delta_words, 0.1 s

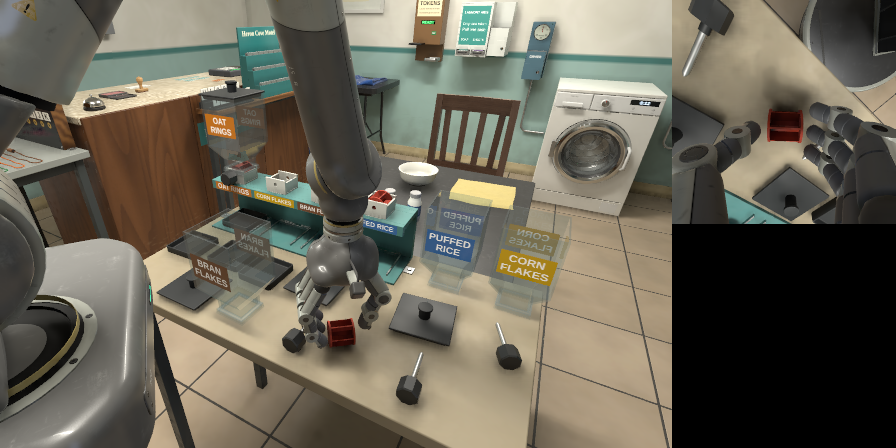R 11 462 490, 0 100 0, -99 0 -15, 57, tips 0 -41 176, 30 39 178, 0 39 178, -30 39 178. Base. Camera 512, 0 48 88, 100 0 0

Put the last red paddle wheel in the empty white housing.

R right 0 tipaway 0 close 3t500504500i500496500m500496500r500496500 B500500500
